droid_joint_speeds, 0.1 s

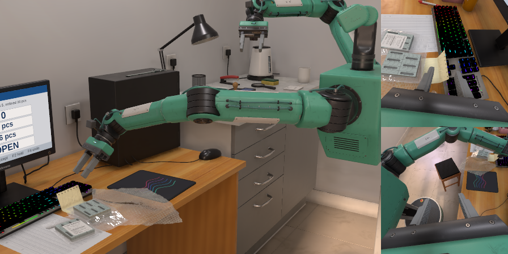R joints 144 25 -117 95 -3 63 -63, 462 41 482, -25 68 -69, 94 34 0, 60. L joints 98 42 -124 50 65 -69 -85, 775 651 106, 18 69 -70, 97 -25 0, 45. Torso joints 518. Camera -340 1638 652, 54 -80 -26, -83 -56 0

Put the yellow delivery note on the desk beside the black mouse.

[0.00, 0.00, 0.00, -0.01, 0.00, 0.01, 0.00, 0.45, -0.12, -0.12, 0.03, -0.26, 0.06, -0.04, 0.03, 0.59, -0.001]
